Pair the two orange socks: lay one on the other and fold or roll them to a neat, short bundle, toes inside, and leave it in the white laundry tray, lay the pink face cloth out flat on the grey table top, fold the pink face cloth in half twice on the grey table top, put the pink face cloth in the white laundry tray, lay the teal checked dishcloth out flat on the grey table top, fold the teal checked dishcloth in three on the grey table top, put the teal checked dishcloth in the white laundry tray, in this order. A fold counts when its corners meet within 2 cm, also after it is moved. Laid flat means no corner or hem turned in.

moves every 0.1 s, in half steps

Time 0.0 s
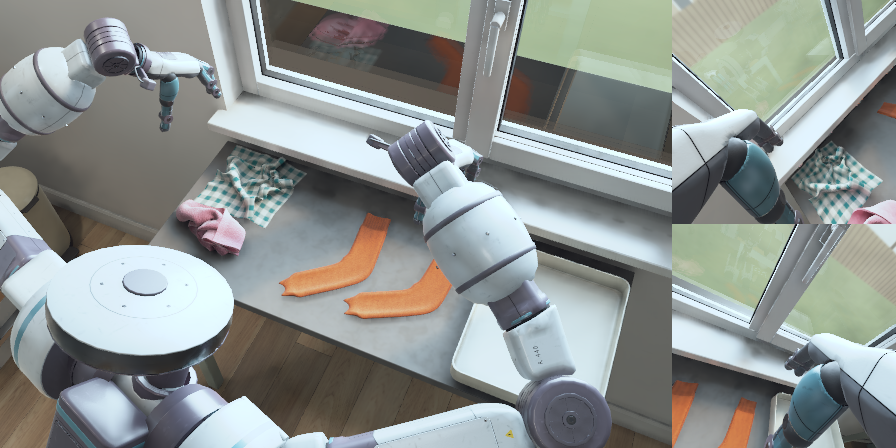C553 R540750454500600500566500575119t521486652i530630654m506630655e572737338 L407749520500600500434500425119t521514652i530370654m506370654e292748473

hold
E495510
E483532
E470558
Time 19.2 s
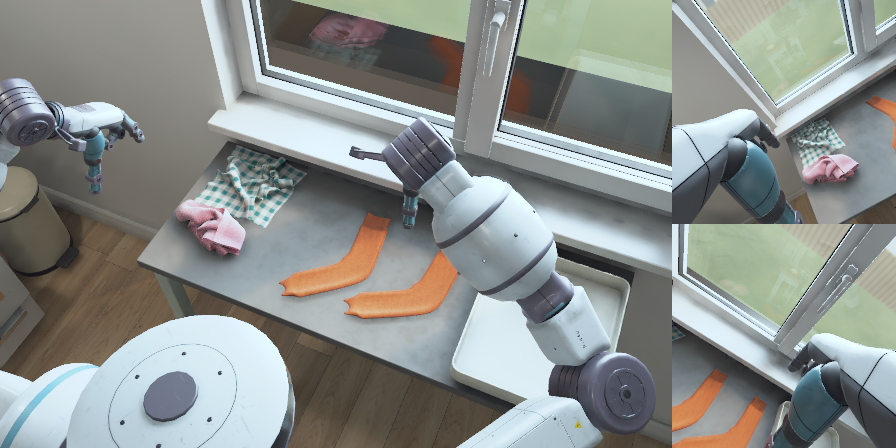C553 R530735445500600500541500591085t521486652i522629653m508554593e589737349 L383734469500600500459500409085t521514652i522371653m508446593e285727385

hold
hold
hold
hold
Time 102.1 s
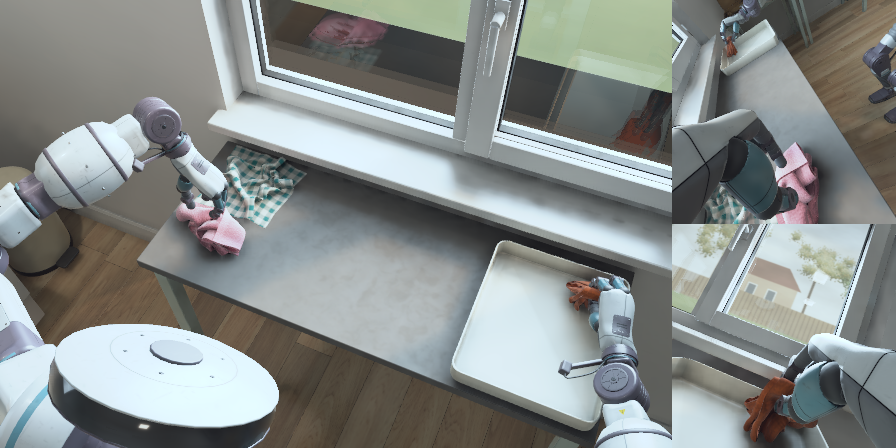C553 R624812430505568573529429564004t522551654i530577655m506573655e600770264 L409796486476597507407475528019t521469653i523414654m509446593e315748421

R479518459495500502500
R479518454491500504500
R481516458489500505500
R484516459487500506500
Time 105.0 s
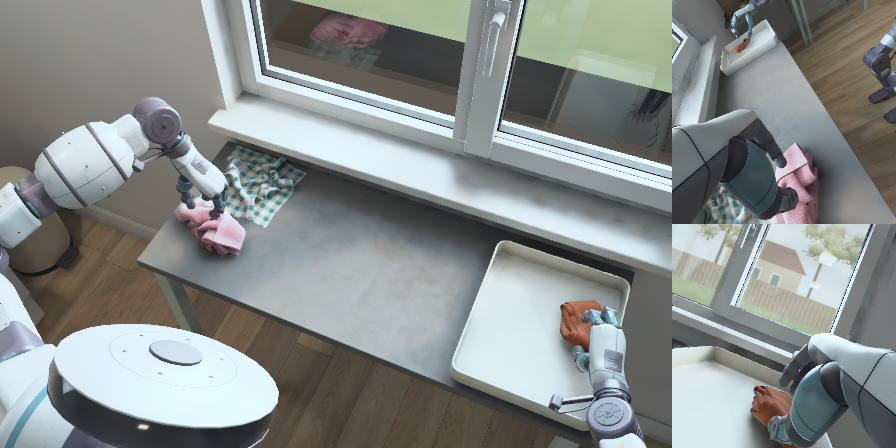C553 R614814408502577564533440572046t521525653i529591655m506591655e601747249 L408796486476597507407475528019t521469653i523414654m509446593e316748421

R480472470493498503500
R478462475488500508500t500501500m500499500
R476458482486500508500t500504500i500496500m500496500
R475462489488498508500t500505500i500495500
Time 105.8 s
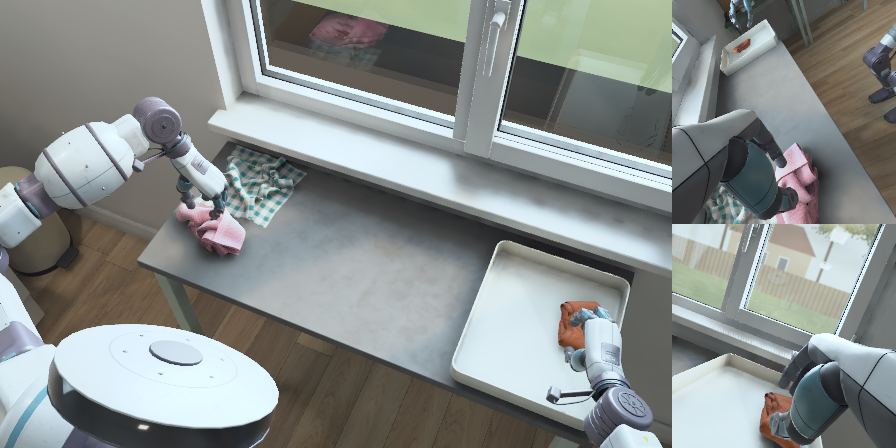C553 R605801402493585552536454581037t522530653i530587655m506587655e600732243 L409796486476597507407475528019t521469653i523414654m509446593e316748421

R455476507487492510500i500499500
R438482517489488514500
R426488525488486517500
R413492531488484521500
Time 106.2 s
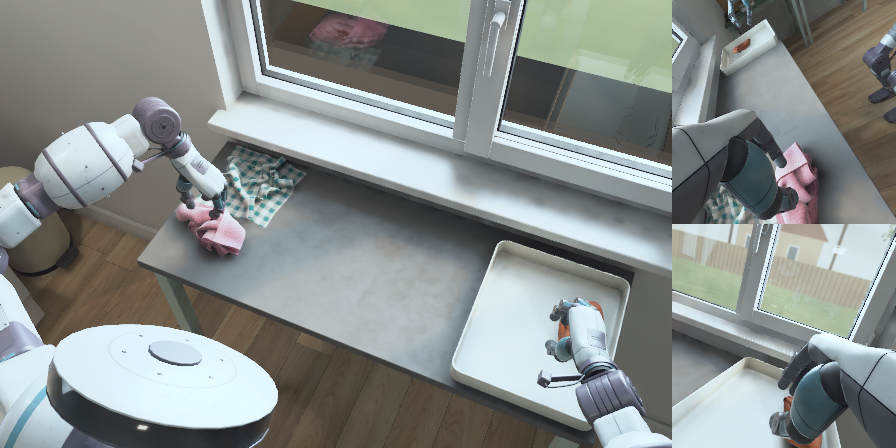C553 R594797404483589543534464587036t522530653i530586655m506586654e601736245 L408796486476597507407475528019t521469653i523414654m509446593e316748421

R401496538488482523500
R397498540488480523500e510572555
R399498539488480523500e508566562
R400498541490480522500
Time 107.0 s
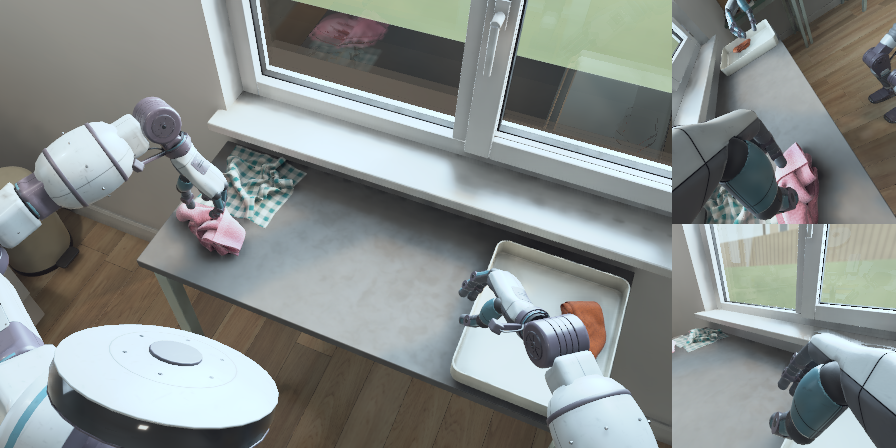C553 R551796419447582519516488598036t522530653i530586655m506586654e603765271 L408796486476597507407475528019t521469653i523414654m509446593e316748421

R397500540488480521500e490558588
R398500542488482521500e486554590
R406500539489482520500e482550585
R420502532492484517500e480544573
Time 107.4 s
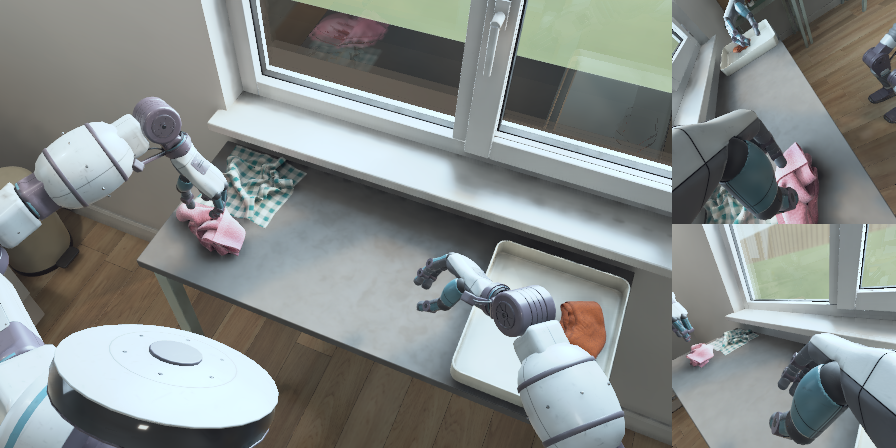C553 R530796426433575504504498600036t522530653i530586655m506586654e600776290 L408796486476597507407475528019t521469653i523414654m509446593e316748421

R442500522495488513500e485530553
R471500513
R493500503499500503500
hold
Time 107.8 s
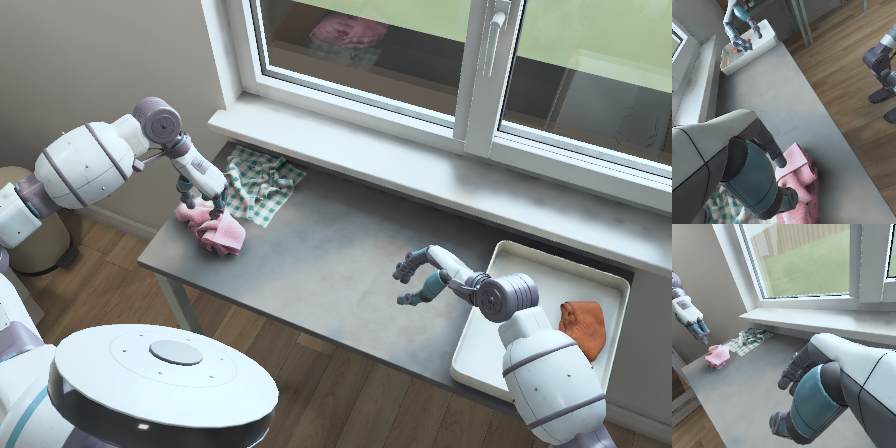C553 R522795429429571499498500600036t522530653i530586655m506586654e598780297 L408796486476597507407475528019t521469653i523414654m509446593e316748421

hold
R500500500 L514514492
L527530481499498498500
L541548470
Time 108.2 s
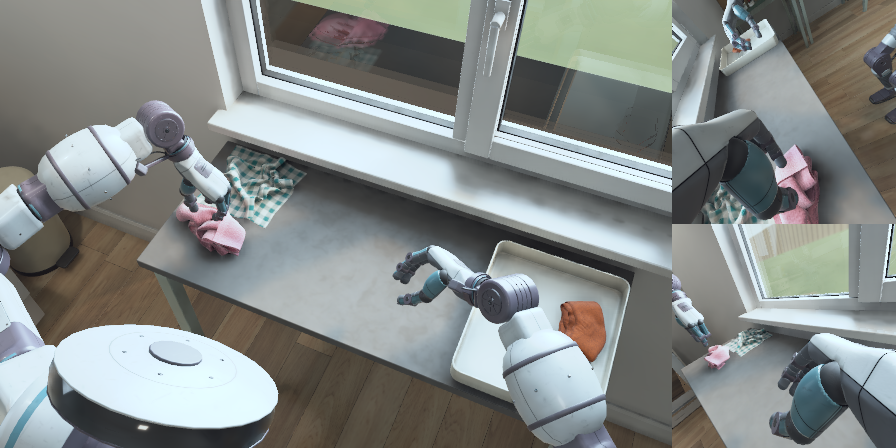C553 R522795429429570499499500600036t522530653i530586655m506586654e598780296 L411798484477597507407476528019t521469653i523414654m509446593e316750421

L546556470
L539554474
L524548485
L512544492
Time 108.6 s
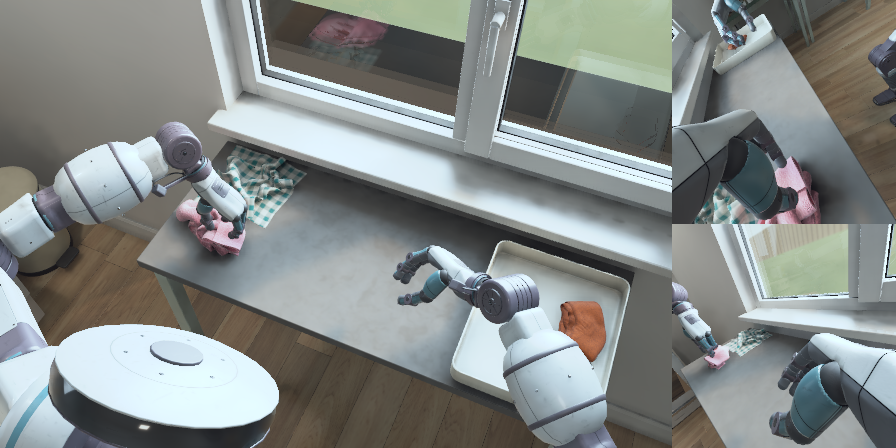C553 R522795429429570499499500600036t522530653i530586655m506586654e598780296 L418809480477597507407476527019t521469653i523414654m509446593e318754422

L506546495e502508499
L505544498
L504540498t500496500i500501500
L503526501t500493500i500504501
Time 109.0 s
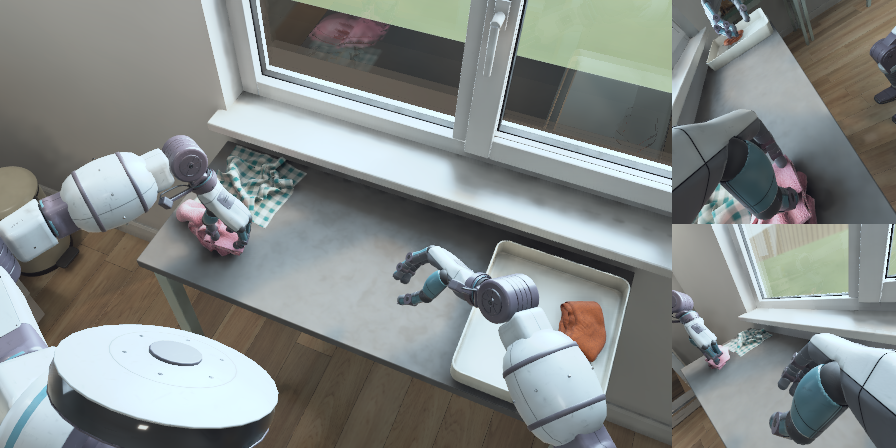C553 R522795429429571499499500600036t522530653i530586655m506586654e598780296 L420818479477597507407476527018t521469654i523415654m509446593e319756422

L501510502t500493500
Lt500494500i501505500
Lt500495500i501507500
L501500502t500495500i501507500
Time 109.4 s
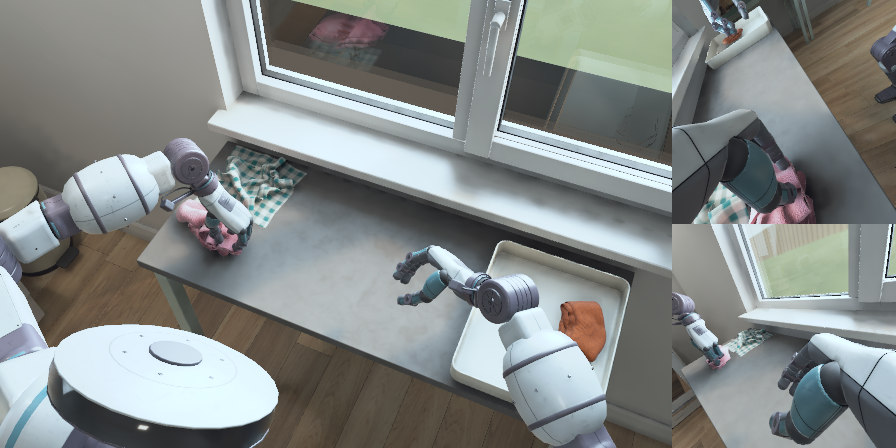C553 R522795429429570499499500600036t522530653i530586655m506586654e598780296 L420819479477597507407476527009t522462654i523420655m509446593e319757422

Lt500494500i501507500
Lt500494499i501508499
Lt500493499i501507499
Lt500493499i501507499
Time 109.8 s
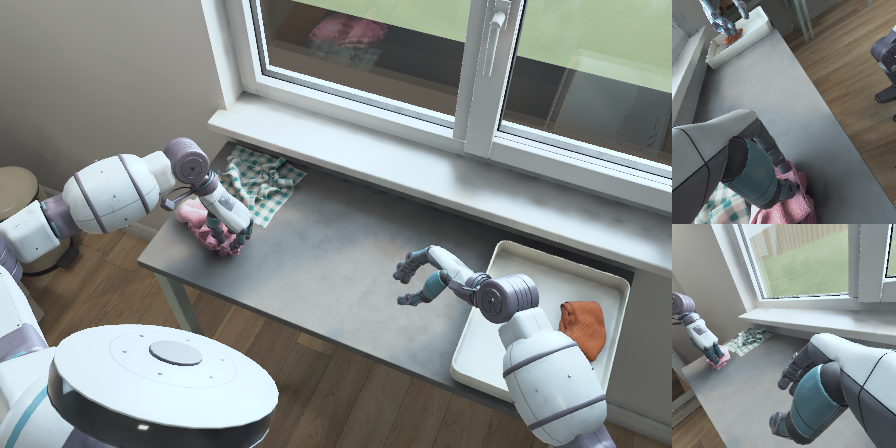C553 R522795429429570499499500600036t522530653i530586655m506586654e598780296 L420819479477597507407476527000t522457654i524428655m509446593e319757422

Li500505500
Lt499494499i500505500
Lt500499499i501506499
Lt500499499i501508498
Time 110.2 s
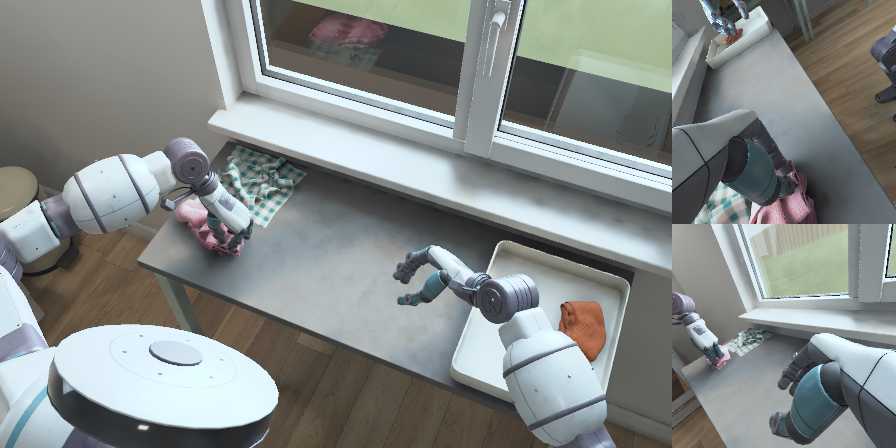C553 R522795429429570499499500600036t522530653i530586655m506586654e598780296 L420819479477597507407476527000t522455654i524431656m509446593e319757422

Lt500494498i501507498
Lt501487496i502511496m500500497
Lt501481495i503517494m500501496
Lt501480494i503518493
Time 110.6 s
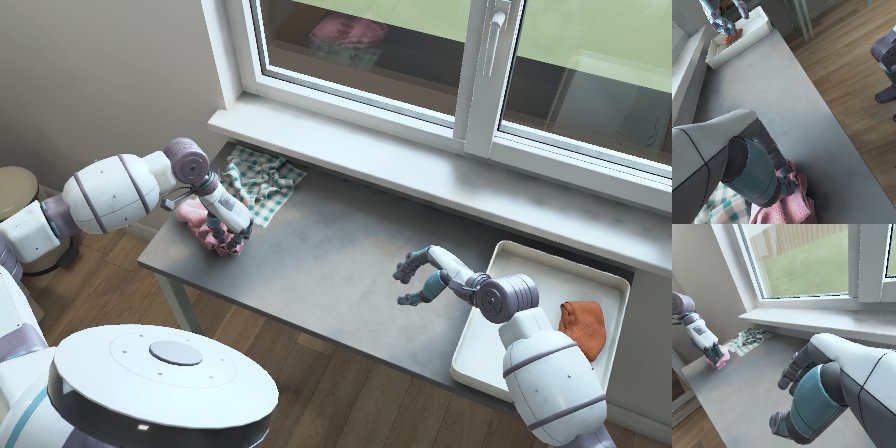C553 R522795429429570499499500600036t522530653i530586655m506586654e598780296 L420819479477597507407476527000t522455654i525432656m509446590e319757422

Lm500500496
Lm500500496
L500490500m500500496
L499472498m500500496
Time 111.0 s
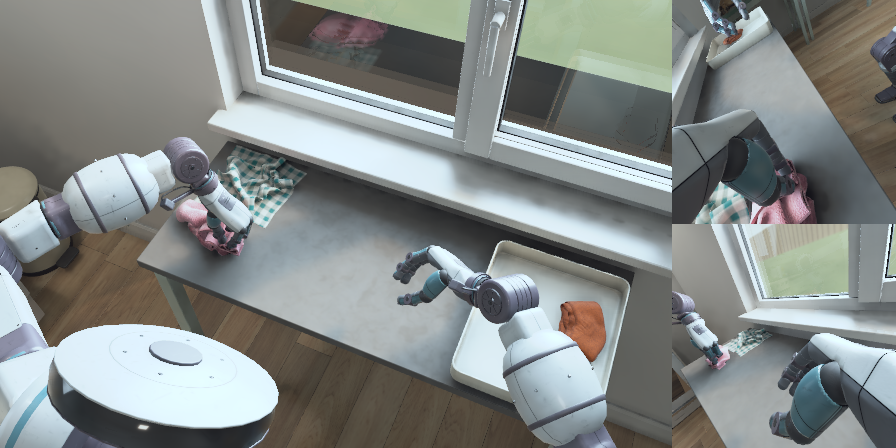C553 R522795429429570499499500600036t522530653i530586655m506586654e598780296 L420818479477597507407476527000t522454654i524432656m509446585e319757422

L499456498m500500496
L502448499m500500496
L508440499m500499497
L514430498m500499498
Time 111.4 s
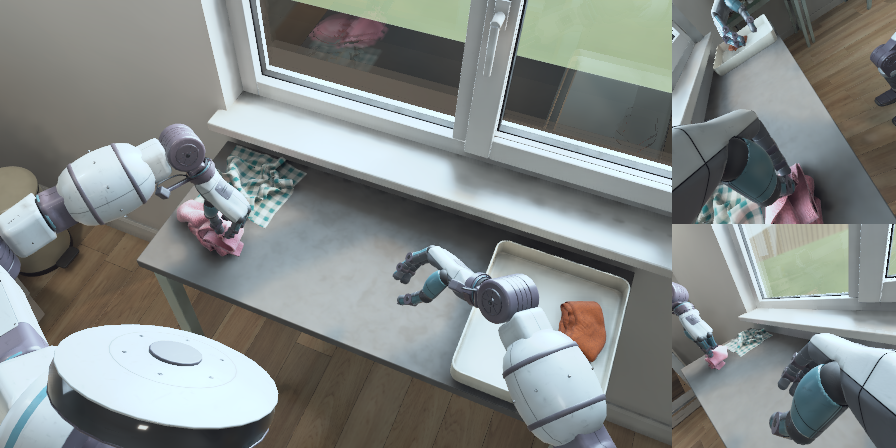C553 R522795429429570499499500600036t522530653i530586655m506586654e598780296 L421806479477597507407476527000t522454654i524432656m509446580e319754422

L523416498m500498498e517476519
L529404500e524470524
L533396500
L532396498
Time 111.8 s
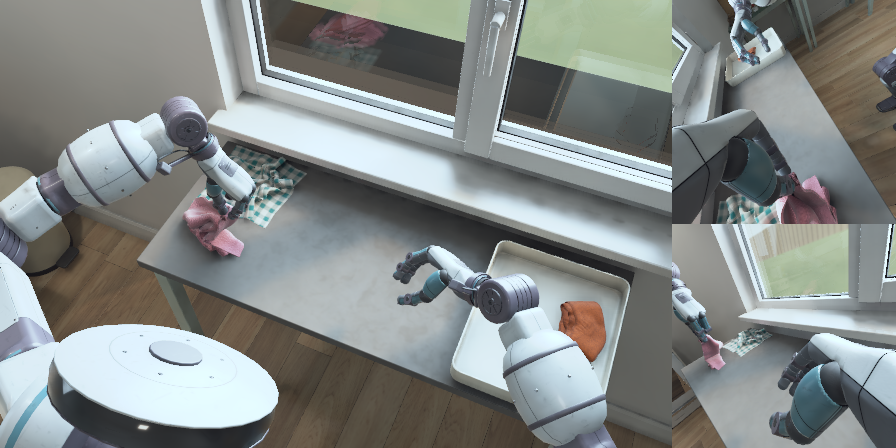C553 R522795429429570499499500600036t522530653i530586655m506586654e598780296 L427787479477597507407476527000t522454654i524432656m509444579e323749427

L539398498499498498500
L545402497498496496500
L558408493498494495500e545470532
L568416489499494492500
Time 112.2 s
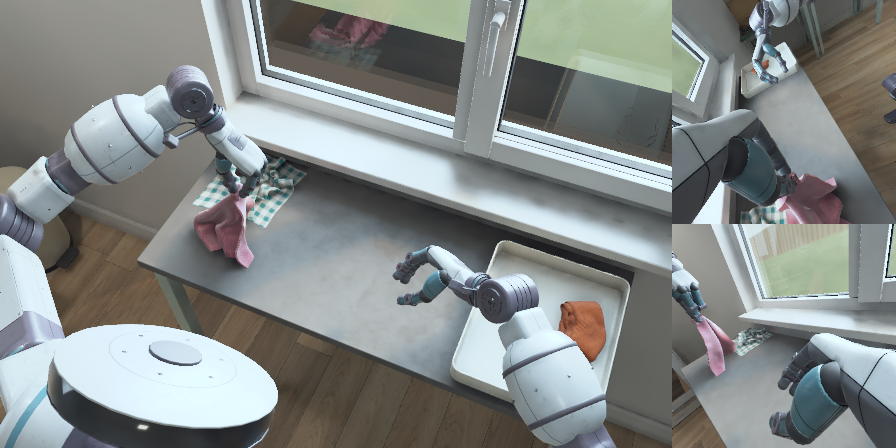C553 R522795429429570499499500600036t522530653i530586655m506586654e598780296 L437767478480598505405479525000t522454654i524432656m509444579e331744432

L574420488498492490500
L577424487498490490500
L578426489497490488500
L577426487499490487500
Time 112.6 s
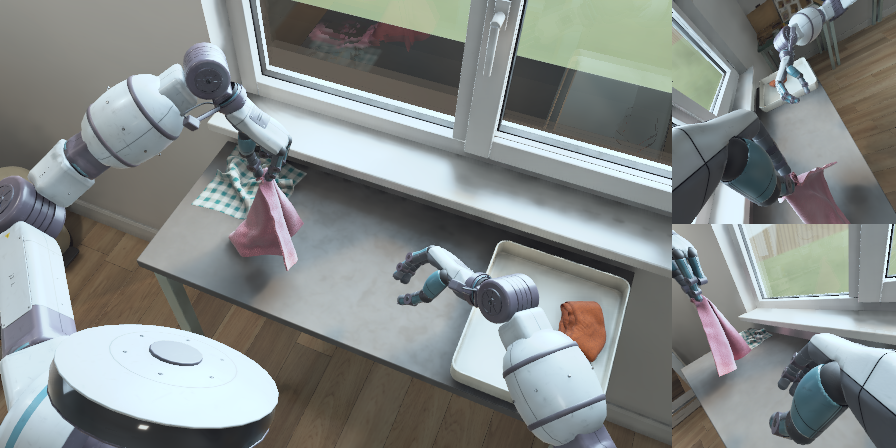C553 R522795429429570499499500600036t522530653i530586655m506586654e598780296 L453752475487599503403487519000t522454654i524432656m509444579e342740439

L577426487499490487500e550472523
L577424487499490487500
L577426487499490487500
L576428488499490487500
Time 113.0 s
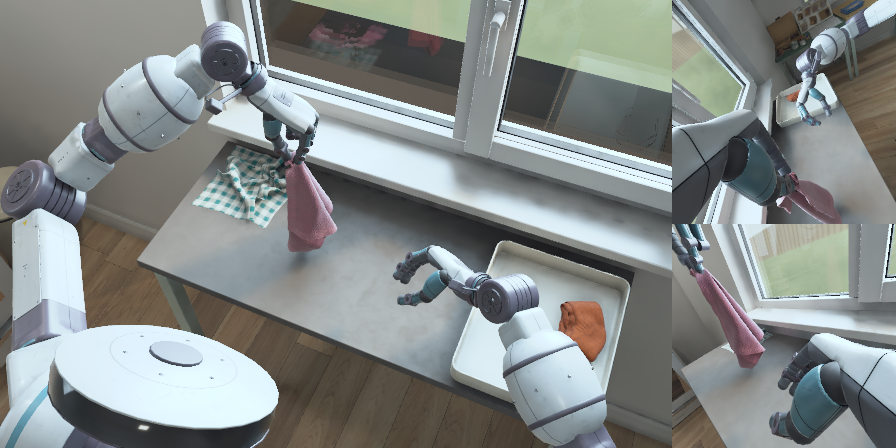C553 R522795429429570499499500600036t522530653i530586655m506586654e598780297 L469736472495600501401495511000t521454653i524431656m509444579e353734443

L568436489498492490500
L555448490499494492500
L537466494499496494500
hold
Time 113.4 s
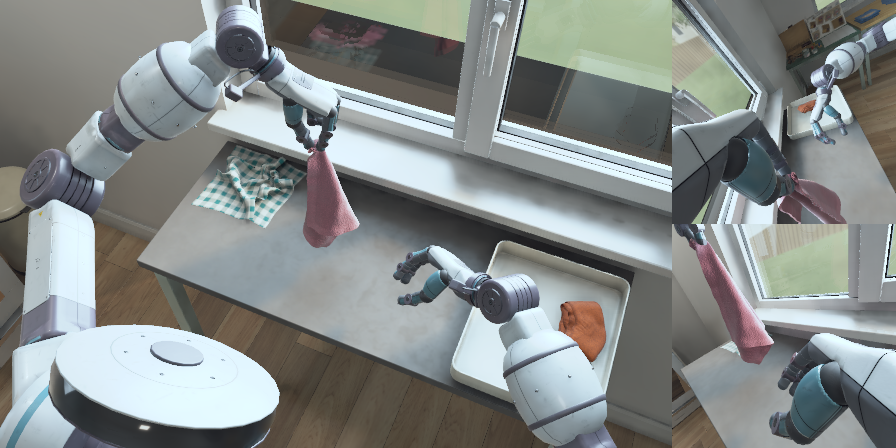C553 R522795429429570499499500600036t522530653i530586655m506586654e598780297 L480727470499600500400499508000t521453653i524431656m509444579e362730446

hold
hold
hold
hold
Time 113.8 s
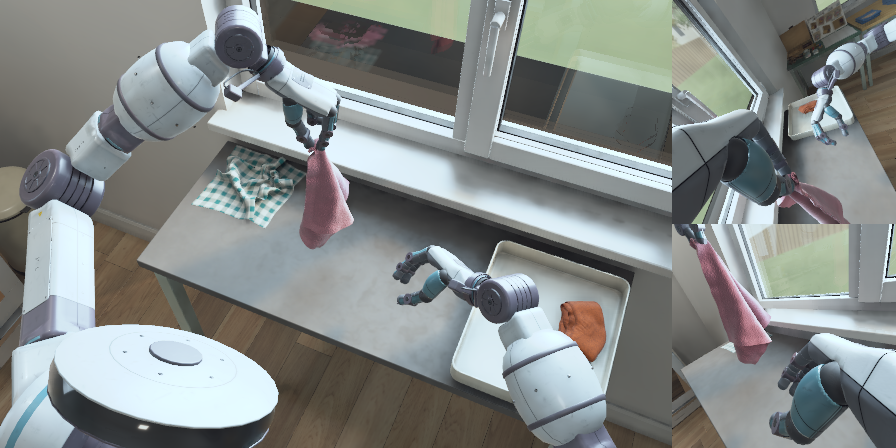C553 R522795429429570499499500600036t522530653i530586655m506586654e598780297 L479727470500600500400500508000t521453653i524431656m509444579e362730446

hold
hold
hold
hold
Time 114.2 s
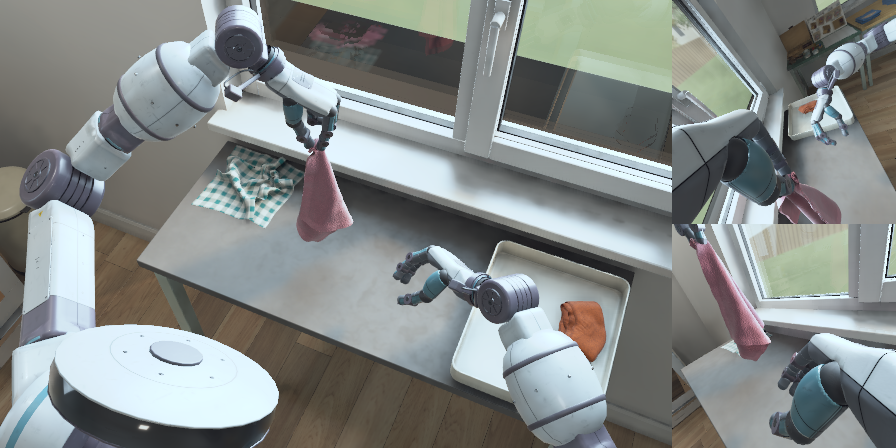C553 R522795429429570499499500600036t522530653i530586655m506586654e598780296 L479727470500600500400500508000t521453653i524431656m509444579e362730446

hold
hold
hold
hold
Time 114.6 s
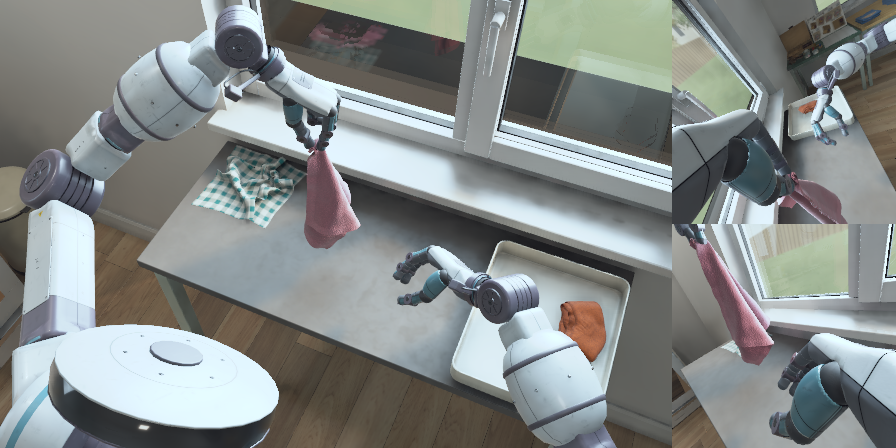C553 R522795429429570499499500600036t522530653i530586655m506586654e598780296 L479727470500600500400500508000t521453653i524431656m509444579e362730446

hold
hold
hold
hold
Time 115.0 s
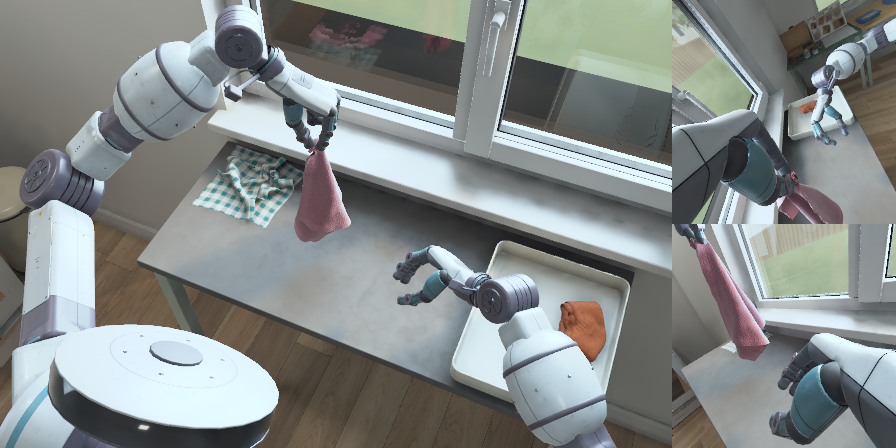C553 R522795429429570499499500600036t522530653i530586655m506586654e598780296 L479727470500600500400500508000t521453653i524431656m509444579e362730446

hold
hold
hold
hold
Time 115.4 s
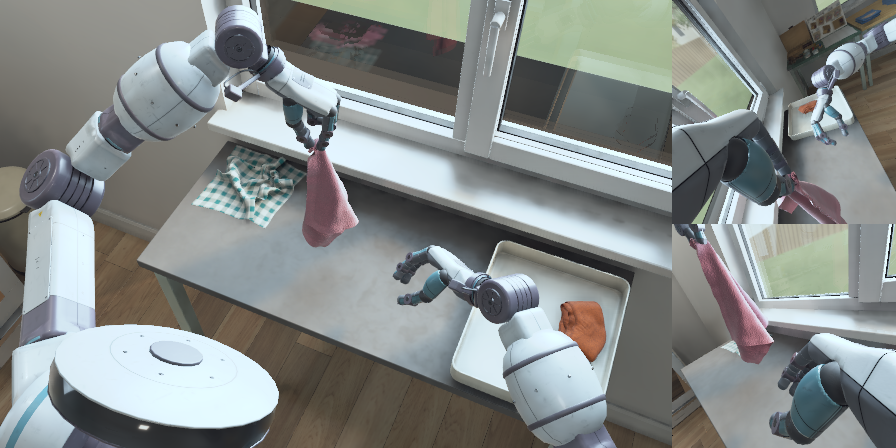C553 R522795429429570499499500600036t522530653i530586655m506586654e598780296 L479727470500600500400500508000t521453653i524431656m509444579e362730446

hold
hold
hold
hold
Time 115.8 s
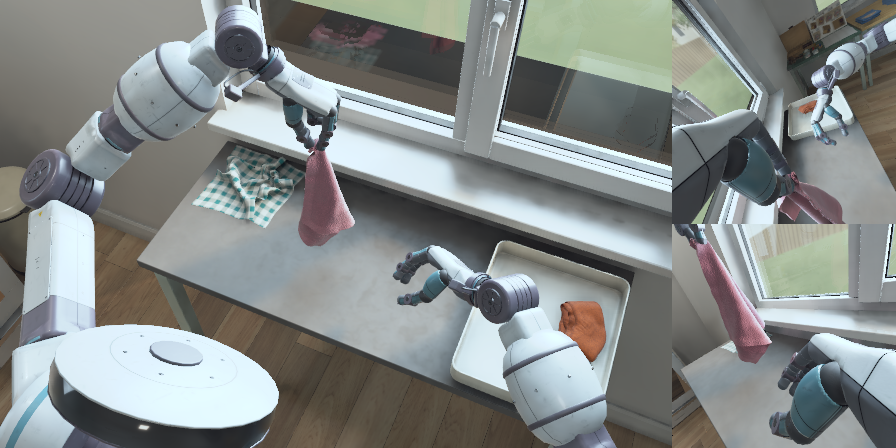C553 R522795429429570499499500600036t522530653i530586655m506586654e598780297 L479727470500600500400500508000t521453653i524431656m509444579e362730446

hold
hold
hold
hold
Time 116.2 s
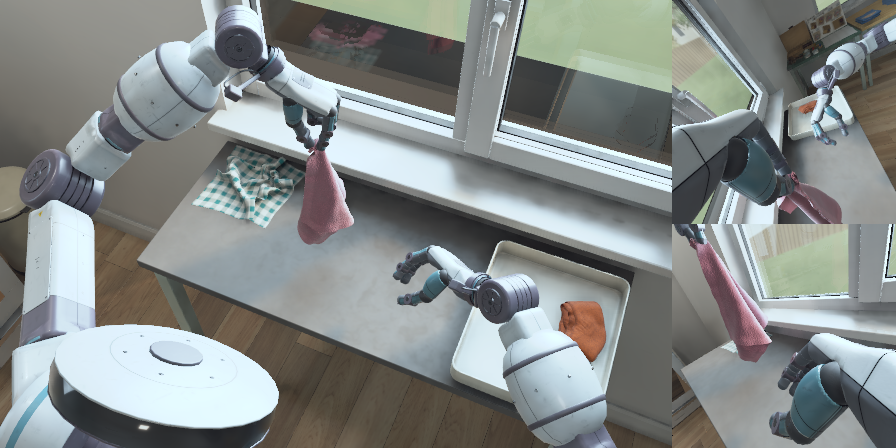C553 R522795429429570499499500600036t522530653i530586655m506586654e598780297 L479727470500600500400500508000t521453653i524431656m509444579e362730446

hold
hold
hold
hold
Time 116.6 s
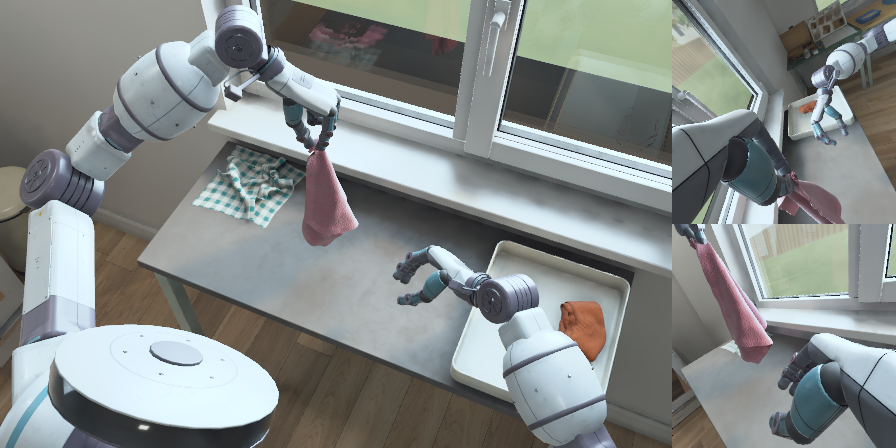C553 R522795429429570499499500600036t522530653i530586655m506586654e598780297 L479727470500600500400500508000t521453653i524431656m509444579e362730446

hold
hold
hold
hold
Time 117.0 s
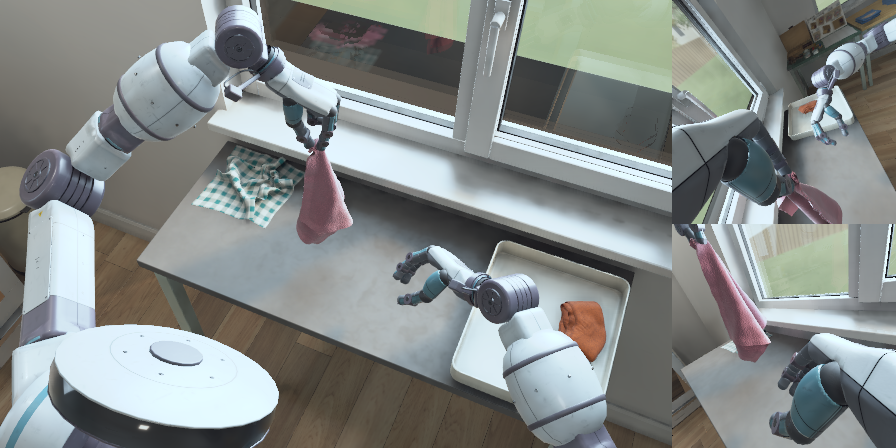C553 R522795429429570499499500600036t522530653i530586655m506586654e598780297 L479727470500600500400500508000t521453653i524431656m509444579e362730446

hold
hold
hold
hold
